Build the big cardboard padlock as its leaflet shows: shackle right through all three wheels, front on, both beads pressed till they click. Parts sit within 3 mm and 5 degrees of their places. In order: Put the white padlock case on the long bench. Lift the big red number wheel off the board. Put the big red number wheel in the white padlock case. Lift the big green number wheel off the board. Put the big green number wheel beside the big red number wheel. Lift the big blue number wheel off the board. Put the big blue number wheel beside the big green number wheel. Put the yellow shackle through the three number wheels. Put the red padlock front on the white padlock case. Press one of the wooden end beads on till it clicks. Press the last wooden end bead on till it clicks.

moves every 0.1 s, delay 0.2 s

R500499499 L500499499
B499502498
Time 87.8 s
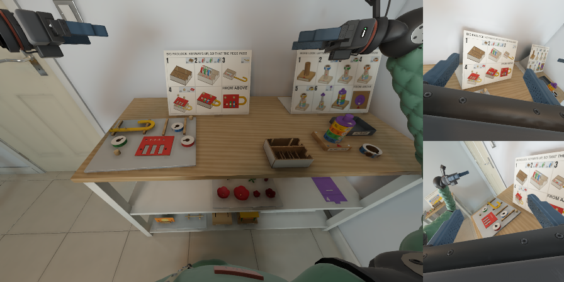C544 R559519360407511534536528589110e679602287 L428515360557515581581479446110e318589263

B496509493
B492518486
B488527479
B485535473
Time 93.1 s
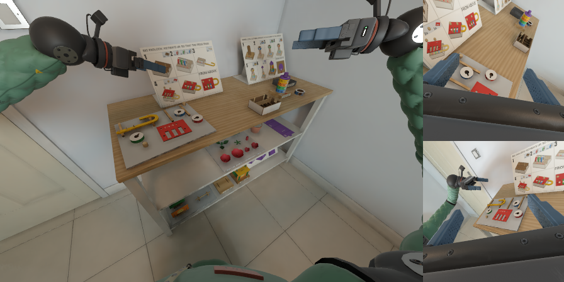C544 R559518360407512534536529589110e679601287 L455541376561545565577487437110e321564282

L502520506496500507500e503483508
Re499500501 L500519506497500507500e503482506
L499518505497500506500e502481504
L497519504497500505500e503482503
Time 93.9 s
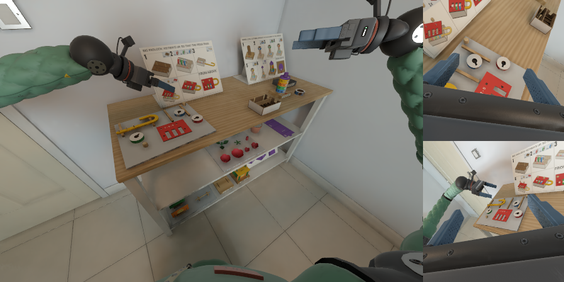C544 R559518360407511534536529589110e680601286 L457559382553561559578494437110e322547284

L493512503498499504500e502489502
L493510502498499504500e502489502
L493509501498499503500e503489502
L494507501498499503500e501493502
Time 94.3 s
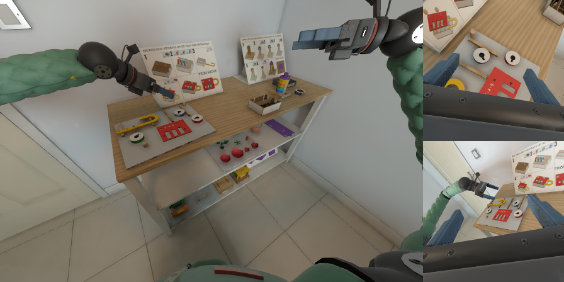C544 R559519360407511534536529589110e680601286 L454565384547567558579497439110e322541284

L494506501e502495502
L495505501499499502500e501495502
L496503500e503495503
L498500499500500501500
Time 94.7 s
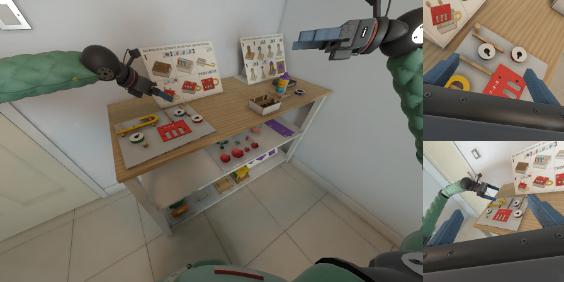C544 R559519360407511534536529589110e679601286 L452569385544570557580499440110e323537284

L499499499
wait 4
L499498498
hold
L499498498
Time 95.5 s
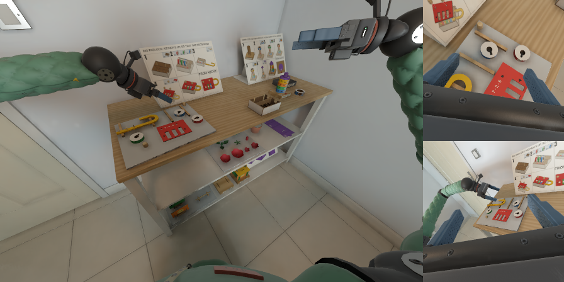C544 R559519360407511534536529589110e680601286 L451570385542571557580500440110e323536283

hold
hold
R500506505499502497460
R501515514498505494460
R503526524497509490460
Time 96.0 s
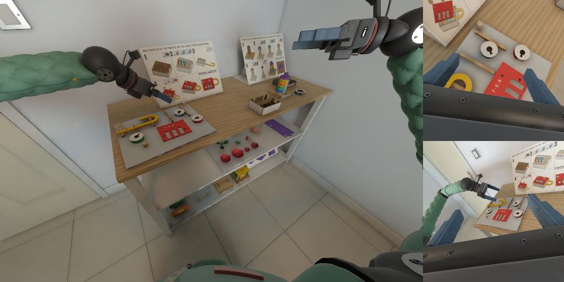C544 R559519360407511534536529589110e680601286 L451570385542571557580500440110e323536283

R504536533497512486460
R506543540496514482460e505478505
R507548544494516481462
R508551546494517480500
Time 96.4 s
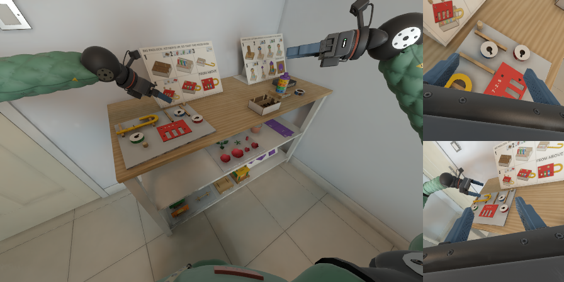C544 R560527368412523542547527584072e683593283 L451570385542571557580500440110e323536283

R509551546495517479500
R509550545495517480500
R508550543495516481500
R505548535496513484500
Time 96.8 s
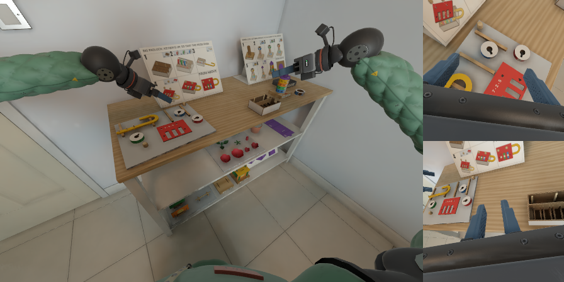C544 R563551389436551558573515567026e682588290 L451570385542571557580500440110e323535283

R501542525497509489500
R500533514
R498523506500502498500
R499511501
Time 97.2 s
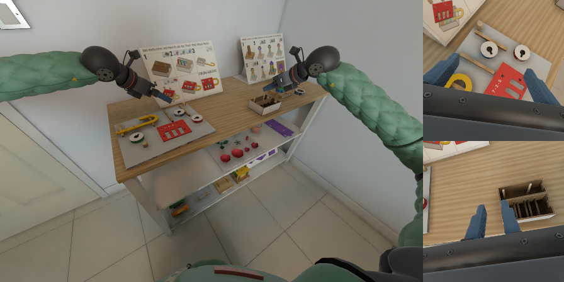C544 R566571404460566564585501552026e676592300 L451570384542571557580500440110e323535283

hold
hold
hold
hold
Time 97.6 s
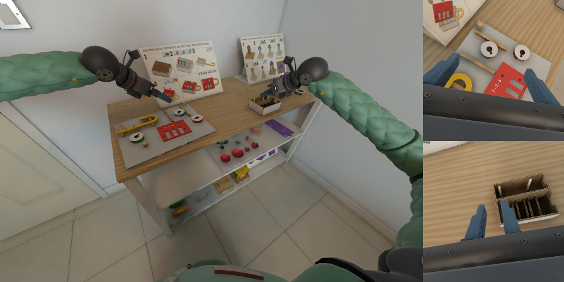C544 R565578406462567564586500551026e675595299 L451570384542571557580500440110e323535283

hold
R499497498
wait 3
R499505502
R498513504
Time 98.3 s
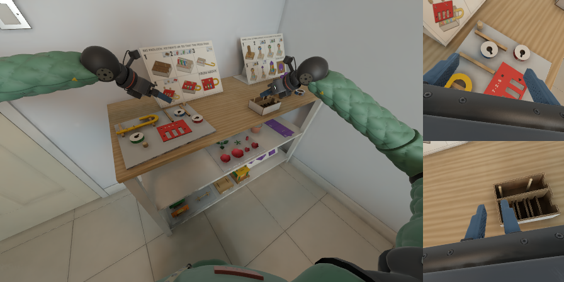C544 R565577406462567564586500551026e675595300 L451570384542571557580500440110e323535283

R496521507
R496525508
R496526507
R498523504
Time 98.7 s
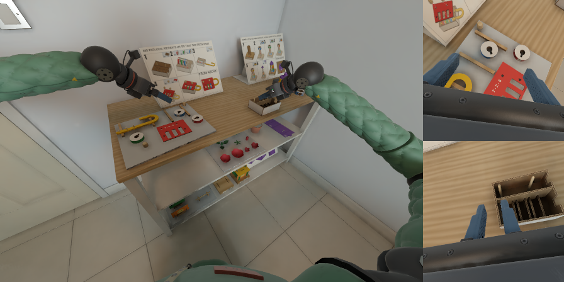C544 R565583408462567564586500551026e674597299 L451570384542571557580500440110e323535283

R499518501500499500500 L500498499
R500513500
R500506499
hold
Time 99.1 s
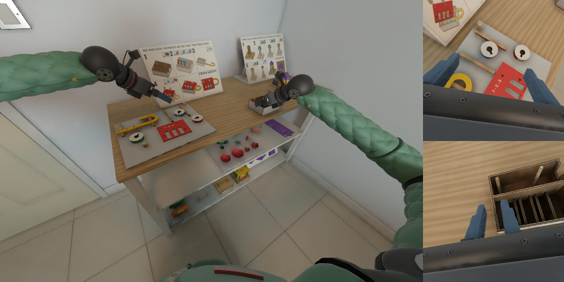C544 R563593410462567564586500552026e673601298 L451570384542571557580500440110e323535283

hold
R500499499
R500499499500500500474
hold
hold
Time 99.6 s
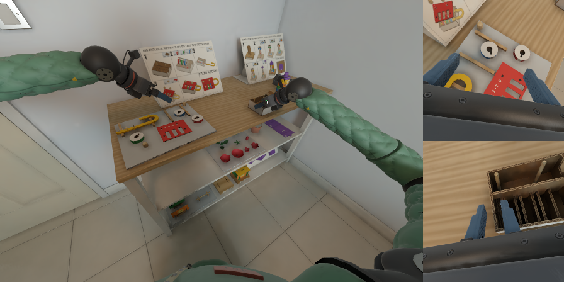C544 R563595410462567564586500552026e673602297 L451570384542571557580500440110e323535283

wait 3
R500498499
R500494499
R500488499
R499477499
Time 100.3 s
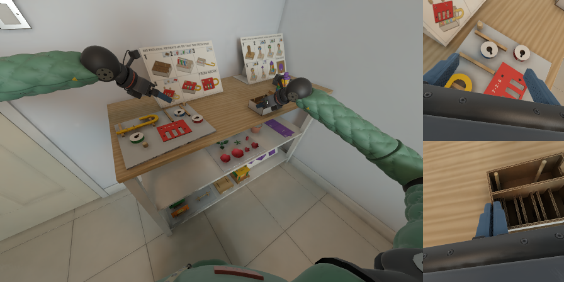C544 R563595410462567564586500552003e673602297 L451570384542571557580500440110e323535283

R498467499
R489460497500497500500
R477460495500494500500
R459470492500489500500
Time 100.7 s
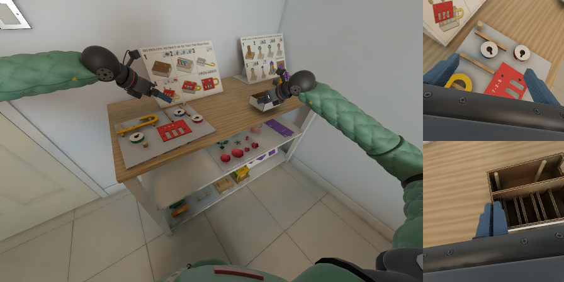C544 R563587410462567564586500552003e673600300 L451570384542571557580500440110e323535283

R445484490500485500500
R436491488501483500500
R437494487501484500500
R436494486500483500500
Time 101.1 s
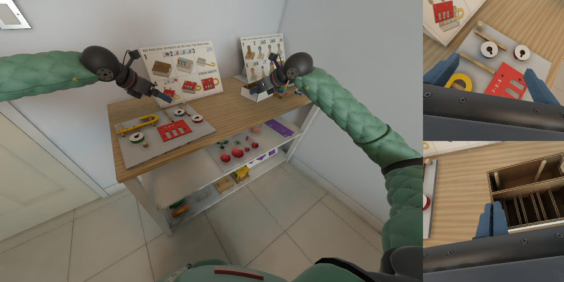C544 R551576408454567558579500561003e663599313 L451570384542571557580500440110e323535283

R438495487500483500500
R445504489500485501500
R455515490500488501500
R473527493500492501500
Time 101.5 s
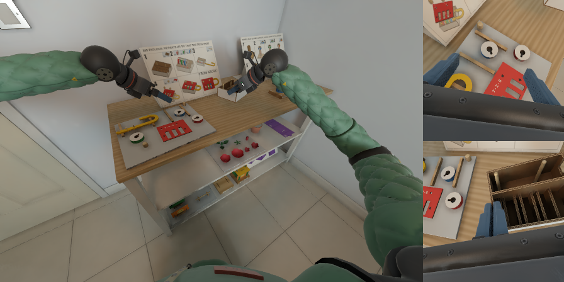C544 R520574402441567544559499581003e648603328 L451570384542571557580500440110e323535282

R490533496
R500530498
R501521499
R501510500
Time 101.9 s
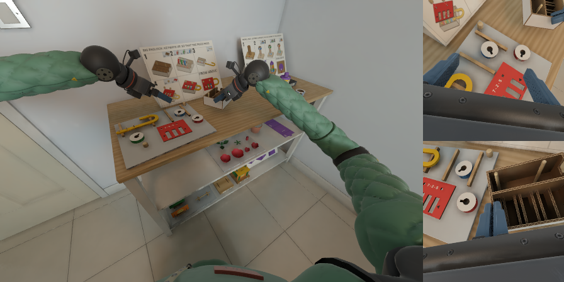C544 R508584399435567536549500587003e641609330 L451570384543571557580500440110e323535282

hold
hold
R501498499
hold
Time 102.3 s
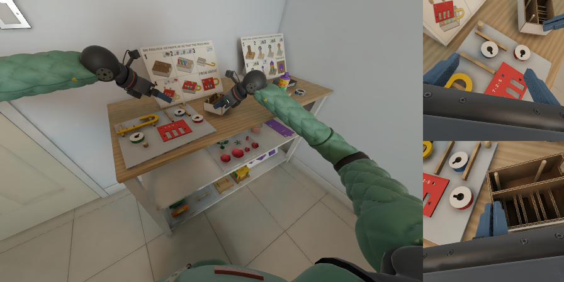C544 R508590399435567536549500587003e642612328 L451570384542571557580500440110e323535282

hold
hold
R502498499
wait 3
R501500499
R501502499
R501504500500500499500
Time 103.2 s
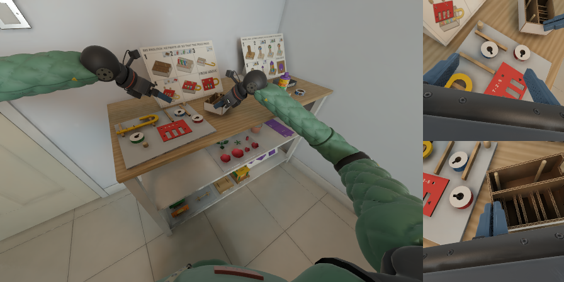C544 R508590399435567536549500587003e642612328 L451570384542571557580500440110e323535282

R501505500
R501504499
R501504499
R501505499
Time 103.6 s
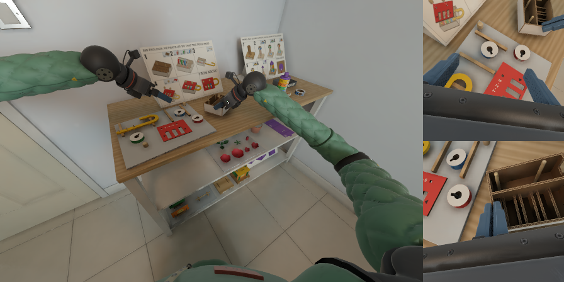C544 R508592400436567536549500587003e642613328 L451570384542571557580500440110e323535282

R501505499
R500505499
R500503499
R501501499501500500500
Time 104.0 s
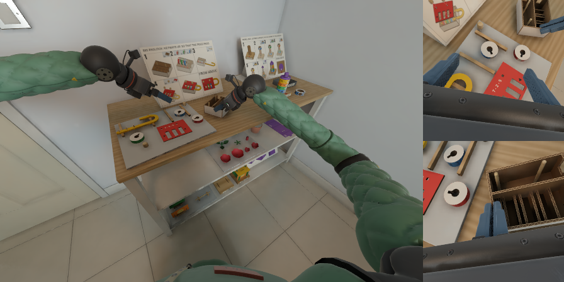C544 R508595400436567536549500587003e642614327 L451570384542571557580500440110e323535282

R501500499
R501499499500500500500
hold
hold
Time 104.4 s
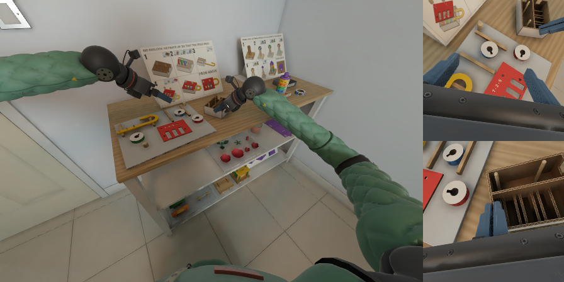C544 R508595400435567537549499587003e643615326 L451570384542571557580500440110e323535282

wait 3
R500499499500500499523 L510500501497499502460
R500498499 L521502502492497505460
R501494500 L535505505487495508464
R502488500 L544507507483493511500
R501479499 L550508507481492512500e560488573
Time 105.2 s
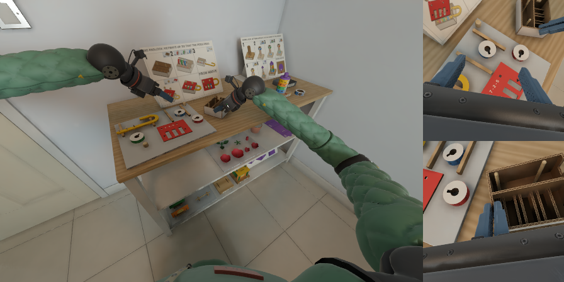C544 R508595400436567537549499587015e643614327 L455571385539575553581499442081e327533289

R501474498 L553508506480492513500e565506575
R500473499 L547515505482493511500
R499476499 L539522505485494509500
R499482498 L524524503491496506500
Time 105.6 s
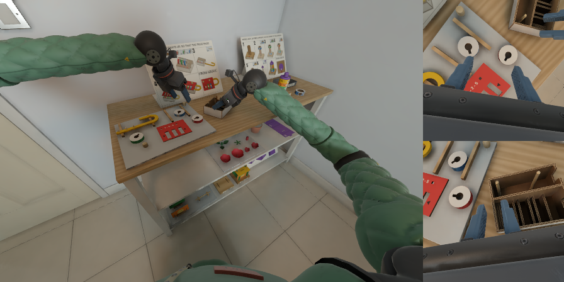C544 R508590399436567537549499587026e641611329 L472574388523590537586498450066e349528316

L510522501496498503500
L501514500
hold
L499500499
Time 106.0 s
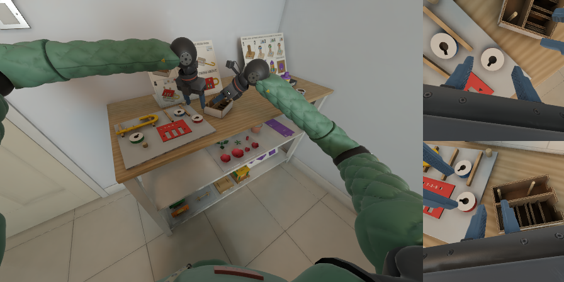C544 R508582399436567537549499587026e640608331 L486585390509598520590500457066e364529330

hold
hold
hold
R498498499
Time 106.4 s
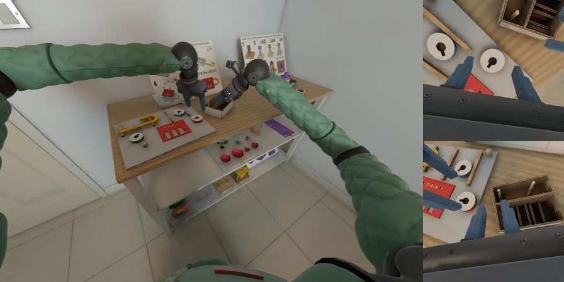C544 R508582399436567537549499587026e640608331 L486586390509598520590500457066e364530330

R497498499
hold
R499499499
hold
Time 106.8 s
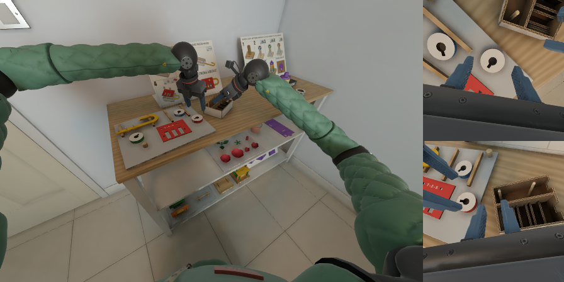C544 R507582399436567537549499587026e640608331 L486586390509598520590500457066e364530330

hold
L500507499
L501517499
L501525499
L501527500
L500524499
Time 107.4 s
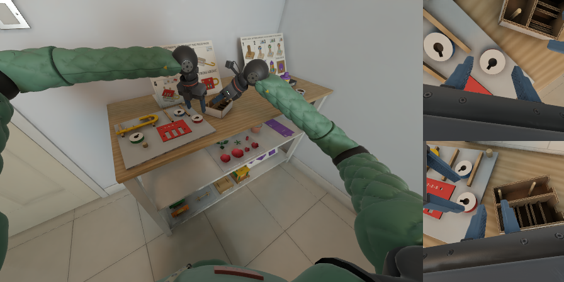C544 R507582399436567537549499587026e640608331 L486590390510598520590500457066e364532331

L500518499e501511503
L500509499e503506503
hold
hold
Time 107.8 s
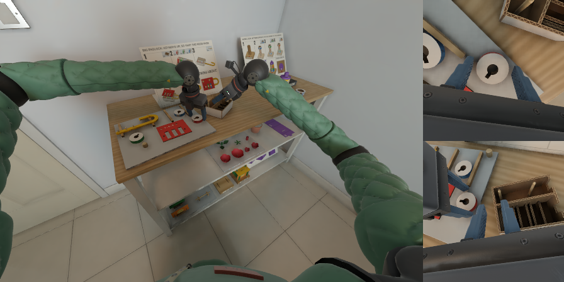C544 R507582399436567537549499587026e640608331 L487601390510598520590500457066e365537332

hold
R507494496502499498506 L499498499501501500483
R517488493503499496500
R529481488506498493500 L499498499500500500500
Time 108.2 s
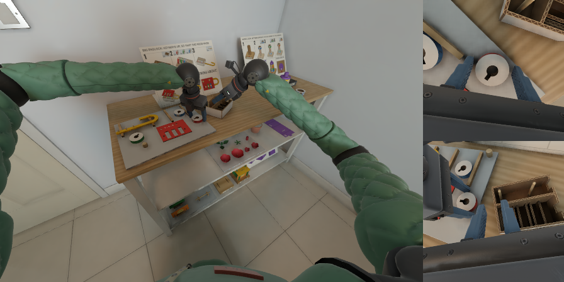C544 R507582399436567537549499587026e640608331 L487601390510598520590500457066e365537332

R539476484508497490500 L500498499
R546469480511496487500 L500494499
R548464477513495484500 L500488499500500500495
R544460474516494480500 L499476499
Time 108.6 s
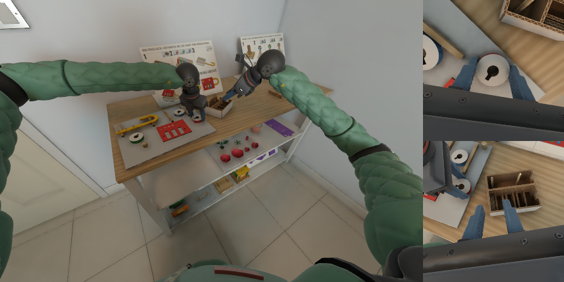C544 R519575395441570541546487588032e649600327 L487601390510597520590500456053e365537332

R533459474518493477500 L498466501
R514460476519493476500 L492460512498499499500
R493464479519493476500 L486462524495498499500e505489501
R469469483520493475500 L480470539492497498500e509494505
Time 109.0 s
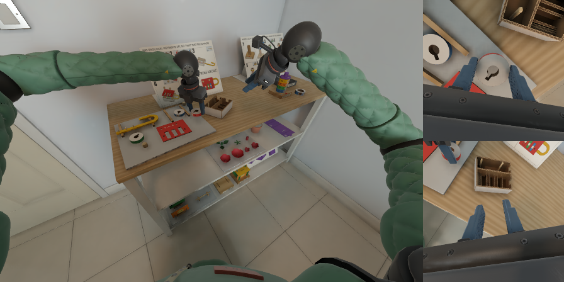C544 R538557384460573555528452583032e661584321 L486590391510598520590500456053e364533331

R451474487519493476500 L478479549490497498500e514501510
R440481491517494479500 L479481552486496497500
R438488496514495483500e439475547 L487475548483495497500
R450501508510496488500e461473528 L509469526480494496500
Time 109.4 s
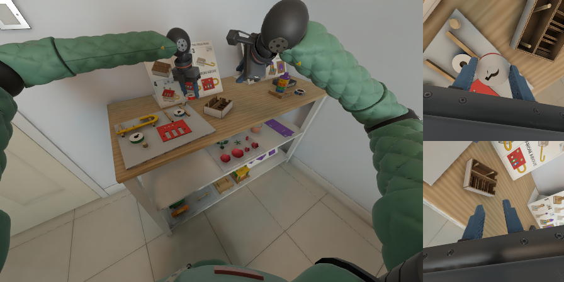C544 R524546378478566572498426567032e649570336 L478579409512599507592492461053e367530332

R468512520506498493500e480485513 L532466499478493496500
R485514522e494501504 L546468476481494497500
R494513517e500511500 L548477464485495498500
R498507510e503510498 L543482461489496498500
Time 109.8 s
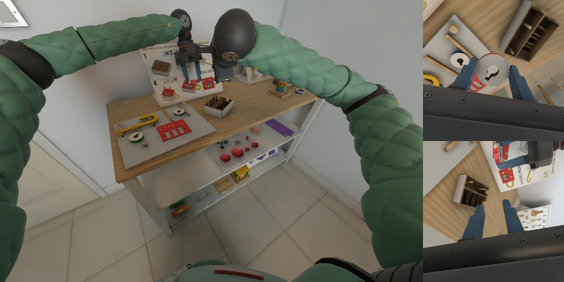C544 R506547382485559579483419557032e631558350 L485566416519596478594476474053e382528340

Re501509499 L535489465491498498500
L526491474494499498500
L517494482496499499500
L508495490
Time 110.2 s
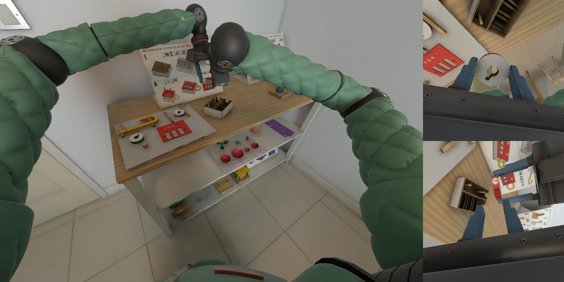C544 R505551386484559579483419557032e630560350 L502561402522591465594471483053e389527344

hold
hold
L499499499
R499499500
R498502503
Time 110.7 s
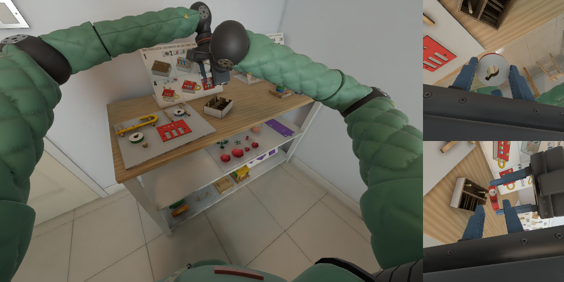C544 R505551386484559579483419557032e630560350 L505559398523590463594470484053e391527344

R497505508
R496509513
R496511516
R496510514501500500500
